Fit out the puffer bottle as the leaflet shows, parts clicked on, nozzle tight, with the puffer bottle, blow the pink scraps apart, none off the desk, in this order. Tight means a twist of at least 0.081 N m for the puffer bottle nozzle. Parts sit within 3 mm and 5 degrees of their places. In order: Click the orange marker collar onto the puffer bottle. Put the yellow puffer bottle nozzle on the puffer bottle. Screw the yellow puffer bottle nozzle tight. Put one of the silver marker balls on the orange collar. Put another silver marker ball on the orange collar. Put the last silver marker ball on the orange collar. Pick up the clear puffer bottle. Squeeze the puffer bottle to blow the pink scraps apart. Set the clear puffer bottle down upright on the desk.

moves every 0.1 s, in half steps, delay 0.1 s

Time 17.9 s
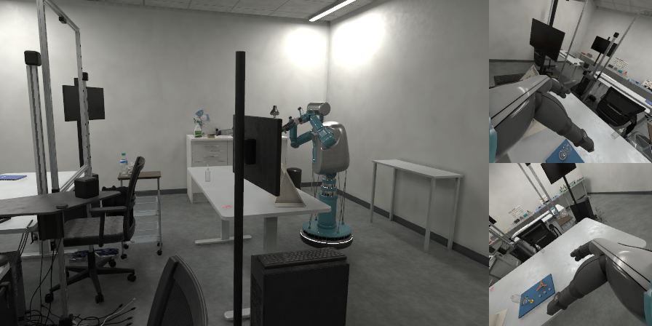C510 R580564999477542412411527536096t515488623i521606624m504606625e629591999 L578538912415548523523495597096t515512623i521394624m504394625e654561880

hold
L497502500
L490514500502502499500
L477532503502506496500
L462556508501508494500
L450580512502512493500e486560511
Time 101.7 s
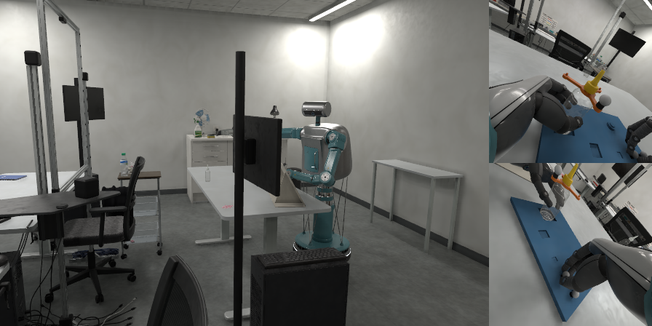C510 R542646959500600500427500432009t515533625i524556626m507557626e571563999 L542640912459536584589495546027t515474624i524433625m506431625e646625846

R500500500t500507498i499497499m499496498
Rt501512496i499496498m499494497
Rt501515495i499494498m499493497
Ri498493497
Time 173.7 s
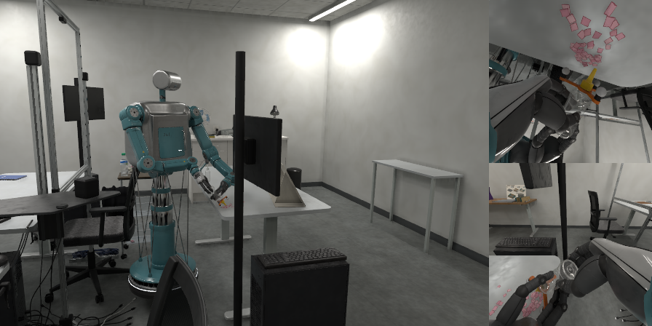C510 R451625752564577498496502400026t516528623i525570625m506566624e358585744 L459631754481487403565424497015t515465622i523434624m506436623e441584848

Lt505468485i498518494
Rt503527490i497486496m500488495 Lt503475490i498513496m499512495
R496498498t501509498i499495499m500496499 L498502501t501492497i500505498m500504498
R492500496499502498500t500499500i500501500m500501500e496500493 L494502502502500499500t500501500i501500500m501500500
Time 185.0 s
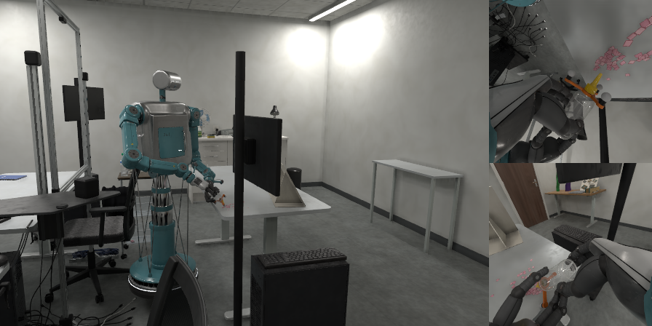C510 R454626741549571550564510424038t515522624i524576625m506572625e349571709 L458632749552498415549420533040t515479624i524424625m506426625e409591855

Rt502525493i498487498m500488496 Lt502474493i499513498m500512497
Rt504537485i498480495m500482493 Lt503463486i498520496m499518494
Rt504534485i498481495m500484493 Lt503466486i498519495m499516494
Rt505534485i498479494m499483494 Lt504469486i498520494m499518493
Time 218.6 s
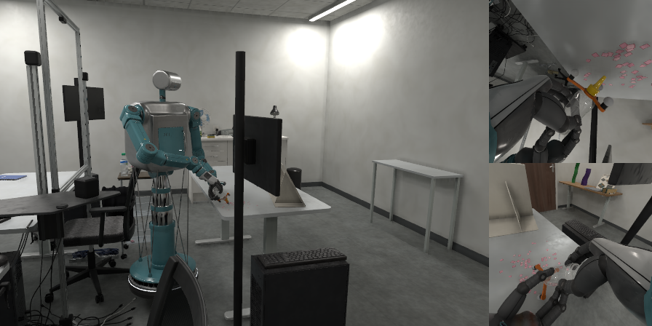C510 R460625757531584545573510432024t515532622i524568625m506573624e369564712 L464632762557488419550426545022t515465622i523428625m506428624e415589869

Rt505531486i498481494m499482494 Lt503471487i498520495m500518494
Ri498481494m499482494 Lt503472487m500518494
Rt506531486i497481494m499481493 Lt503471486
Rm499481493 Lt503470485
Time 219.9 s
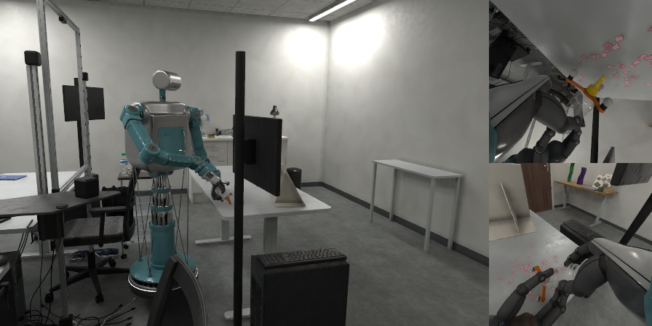C510 R466625758534583543568510427033t514526624i524571626m506576625e373565717 L469632765551489415554427542033t514472623i523424625m507425625e421588869

R526500512498510501500t501495500i500503499m500502499 L532498510500510500500t501497499
R524500514500510500500t501496501i500502500m500501500 L529500510500510500500t501496499i500503500
R522500511500508500500t501502500i500500501m500499500 L525500508500508500500t501495499i500504499m500503499
R516500507500506500500t500504500 L518500506500506500500t501501501i500502500m499501500
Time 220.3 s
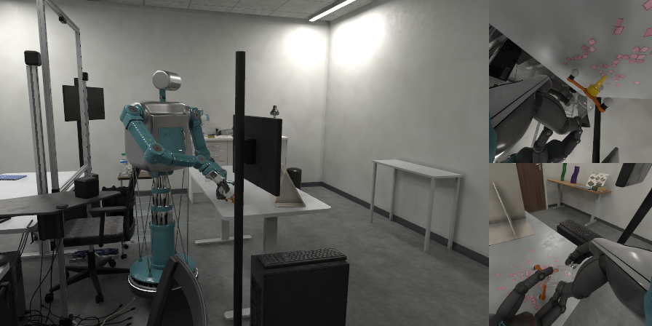C510 R471625761536584541563510423042t515520624i524575625m506579625e378566723 L475632767545489411557427538035t514473623i523423625m507423625e426587868

R511500504500504500500i500498500m500498500 L514500504i500501500
hold
Lt500498500i500501500
R500500500
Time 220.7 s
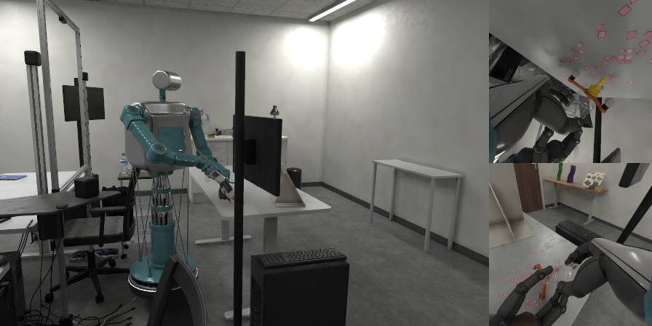C510 R473625761537584540561510421039t516523624i524574625m506578625e379566725 L477632767543489410557427537038t515476624i523422625m506423625e427587868

hold
hold
Rt500511498i499494499m500495499 Lt501488497i500506499m500505499
Rt502524493i498487497m500488497 Lt502475492i499513498m500511497
Rt504536486i498481495m499482494 Lt504464485i498520496m500518495
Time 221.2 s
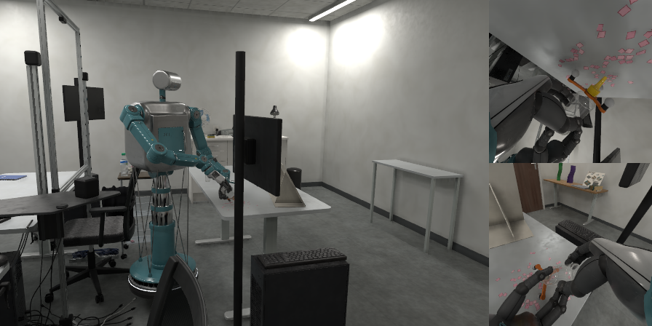C510 R473625761537584540561510421030t515528623i524571625m506575624e379566725 L477632767543489410557427537029t514470623i523425625m506426624e427587868

Ri498482495m499483494 Li498519496m500517495
Rt504530487i498481495m499482494 Lt504470486i499519495m499518494
Rt505530487m500482494 Li499519495m499518494
Rt506531486i498482495m500482494 Lt504470486
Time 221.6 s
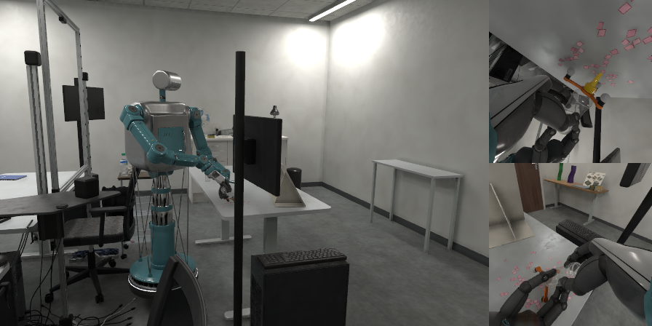C510 R473625762537584540561510422020t514533622i524565624m506571624e379566725 L477632767543489410558427537020t515465622i523430625m506430624e427587868

Rt506533485m499481493 Lt504469485
Ri497483494
Rt504525490i497487496m499485495 Lt503471486i498515496m499515494
R500496497t502509497i499496499m501495498 L501496502t502477490i499512497m499511496
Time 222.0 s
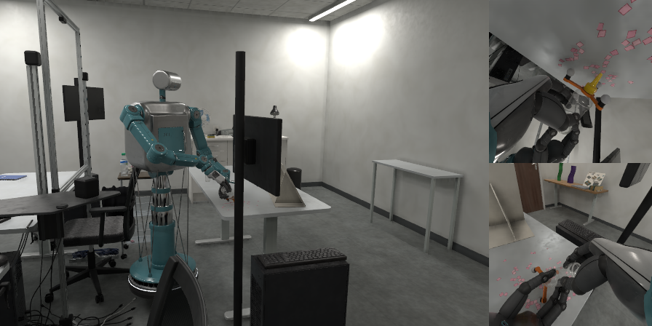C510 R473625762537584540561510422019t514533623i524564625m506570625e379566725 L477632767543489410558427537020t515465623i523430625m507430624e427587868

R500492497t500499500i500501500m501500500 L501492502t501483493i499509498m500509497
R499490498t500499500i500501500m501501500 L498490501t501486496i500507499m500507498
R500490500t500501499i500501499m500501499 L497490500t501489497i499506499m500506498
R500490500t500503499m500500499e505490493 L499490498t501491497m500505498
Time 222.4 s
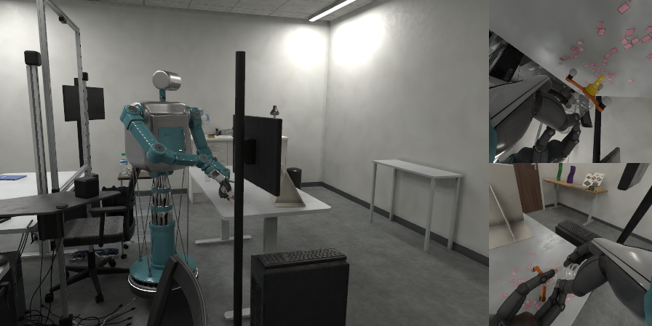C510 R473623761537584540561510421031t514526624i525569625m507575626e379566724 L477630767543489411557427537022t514466623i524429625m507430625e428586869

R500490500t500497499i500503500m500503499 L500490500t501491497i499506498
R498492501t501489500i499510500m500509499 L500490500t502491498i500505499m500505499
R498492501t501481500i499517500m500516499 L500490500t502491498m499505499
R500490500t501482500i498517499m500514499 L500490500t502491497m499504499
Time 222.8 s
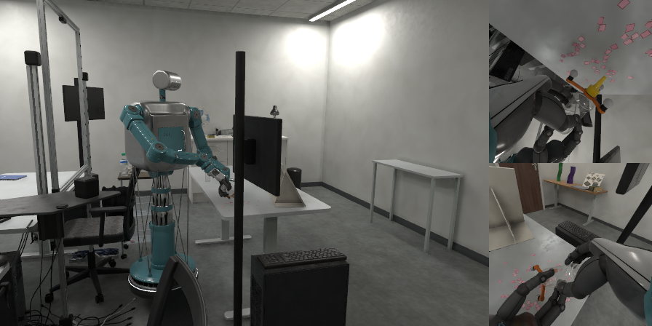C510 R473621761537584540561510421053t515515624i525580625m507585625e380564723 L477628767543489410557427537025t514469624i524428625m507429625e428586870

R500490500t500492500i499508500m500505500 L500490500t501490497i499505499
R501490502i500500501m500497501 L500490500
R500488500t500502501i500496501m500494501 L500492500t501490497
R496482495 L500494500
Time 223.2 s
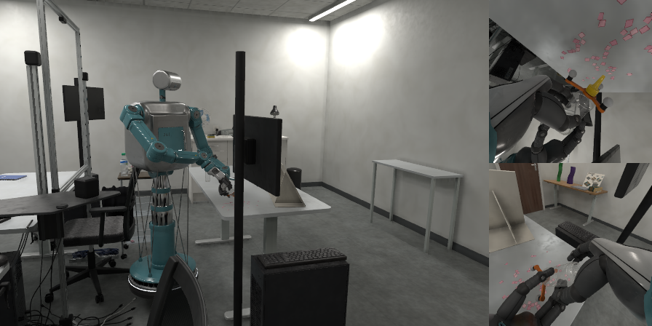C510 R473619761537584540561510421066t515507624i524587626m507588625e380564722 L477626767543489410557427537026t514469624i523428625m506428625e429585871

R490474488m500497500
R481458480
R474446472
R469438469e479474450
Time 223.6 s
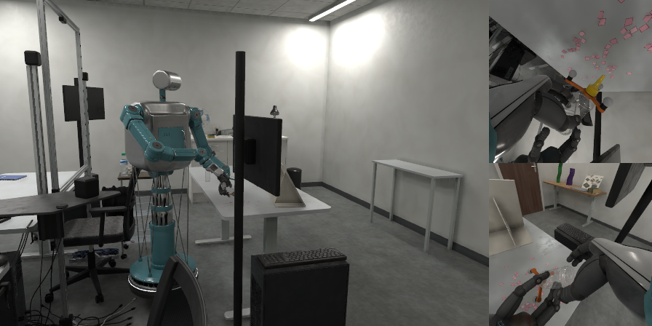C510 R469611757537584540561510421063t515508625i524585626m507585625e377562716 L477626767543489410557427537026t514469624i523428625m506428625e429585871

R465438467e478470448
R459444469 L502500509504502492500
R459452472 L501500520509504482500
R467464478 L501502536516504469500
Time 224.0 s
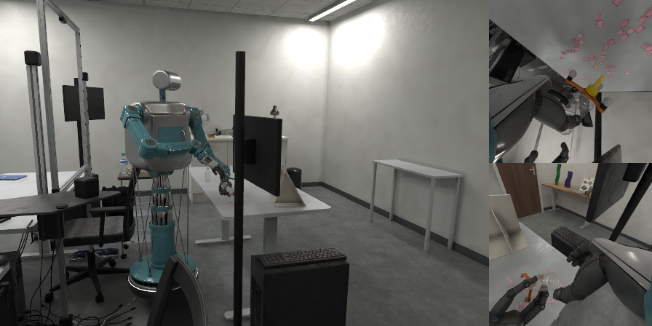C510 R461599751537584540561510421062t515508625i524585626m507585625e371557706 L477626769541489410553422534026t514469624i523428625m506428625e429584874

R477476485 L504500546521506457500
R489490493 L503500554523508450500
R496498498 L504500559524508447500
L504502559524506444500
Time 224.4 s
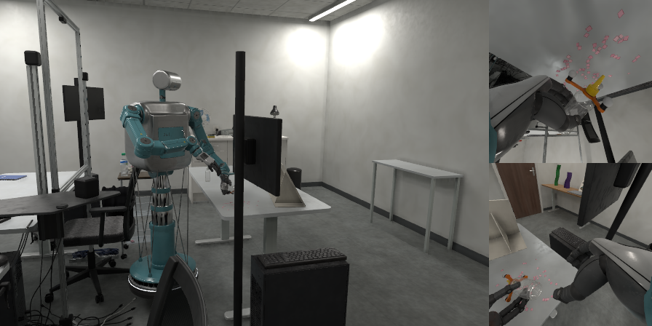C510 R458596749537584540561510421062t515508625i524585626m507585625e368555703 L478627780533491406524405517026t514469624i523428625m506428625e430580884

L504500559526506443500
L503500557527508444500
L504500559527508444500
L504500559525506446500
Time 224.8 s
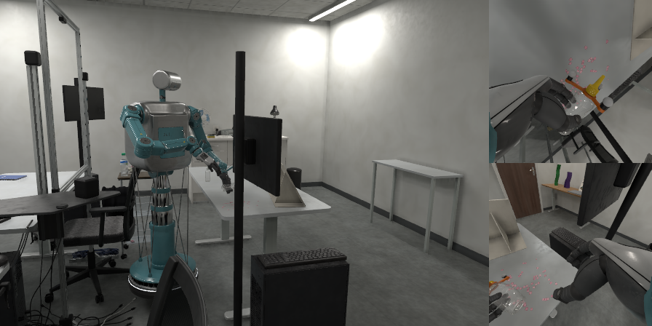C510 R458596749537584540561510421062t515508625i524585626m507585625e368555703 L478627792525497403484401499026t514469624i523428625m506428625e422577892

L504500559525506446500
L503500557526506443500
L501500558526508443500
L501500558527506444500
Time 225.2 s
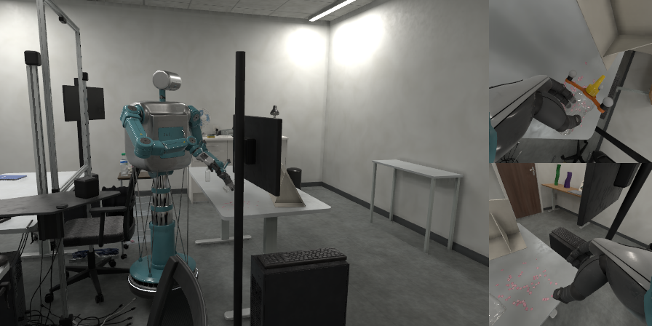C510 R458596749537584540561510421062t515508625i524585626m507585625e368555703 L479627804520506402446418484026t514469624i523428625m506428625e411576896

L504500559525506446500
L503500557525506446500
L502502556525506446500
L500512547527506444500
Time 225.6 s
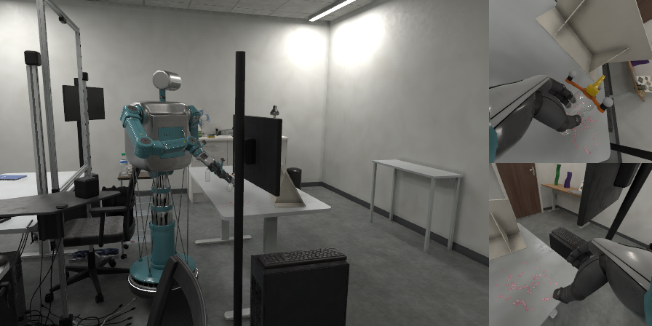C510 R458596749537584540561510421062t515508625i524585626m507585625e368555703 L480628817520516403418449474026t514469624i523428625m506428625e401575897

L499522534525508446500
L500534518523506450500
L501538507518506456500
L500534500515504467500e491528451
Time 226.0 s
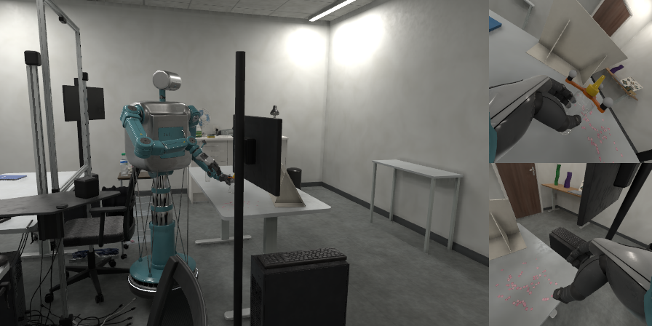C510 R458596749537584540561510421062t515508625i524585626m507585625e368555703 L480634822523525406404487474026t514469624i523428625m506428625e396579889

L499524498511502478500e495520463
L499514498505500488500
L500504500502500496500
hold
